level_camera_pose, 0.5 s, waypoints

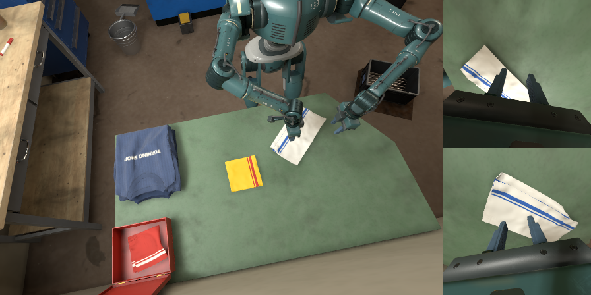R 238 944 449, 14 99 -1, -7 2 100, 41. L 439 944 477, -15 99 0, 7 2 -100, 41. Base. Camera 1843, -7 92 38, 100 8 0
R560736362514599499493502600041 L610736369485599500507502400041 B500500500

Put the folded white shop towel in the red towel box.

R570737372519598489547500588044 L596737363469593519452502412044
